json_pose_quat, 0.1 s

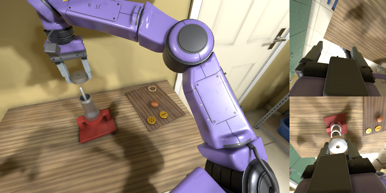R 547 -69 284, 0 0 -100, -21 -98 0, 57. L 438 391 216, 0 0 -100, 0 -100 0, 94. Base. Head -35 44. Camera 117 -46 542, 59 -41 -69, -57 -82 0
{"right": {"position": [0.547, -0.069, 0.284], "rotation": [0.001, 0.994, -0.105, -0.002], "gripper": 0.057}, "left": {"position": [0.438, 0.391, 0.216], "rotation": [0.000, 1.000, 0.000, 0.000], "gripper": 0.094}, "base": [0.000, 0.000, 0.000], "head": [-0.605, 0.768]}

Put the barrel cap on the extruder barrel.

{"right": {"position": [0.546, -0.059, 0.274], "rotation": [0.001, 0.998, -0.069, 0.000], "gripper": 0.047}, "left": {"position": [0.439, 0.390, 0.216]}}
